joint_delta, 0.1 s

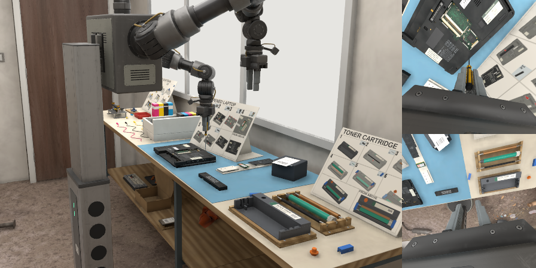R joints 128 40 -123 123 -69 20 -12, 449 -291 1242, 0 0 -100, 0 -100 0, 30. L joints 73 29 -95 74 -73 -11 73, 564 268 956, 0 0 -100, 88 48 1, 14. Torso joints 932. Base. Camera -498 -1609 1457, 47 85 -24, 88 -48 0

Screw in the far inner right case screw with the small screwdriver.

L495501511491496501788486 B500500500
